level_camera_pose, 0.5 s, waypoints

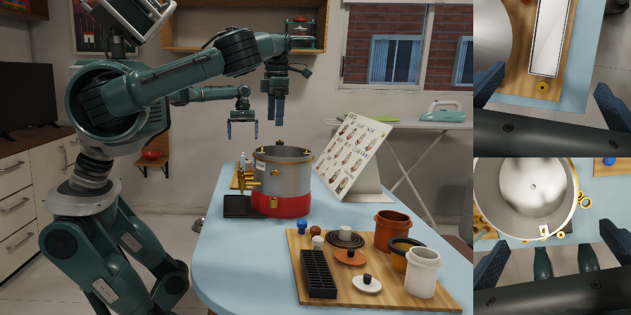R 115 132 1025, 0 100 0, 9 0 -100, 110. L 34 288 1587, 2 94 -34, -99 7 12, 110. Base. Camera 428, 0 24 97, 100 -2 0
R529533506500600500509500400110 L509572647502594466401507512110 B500500500

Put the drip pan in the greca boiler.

L513573647498595470400500507110
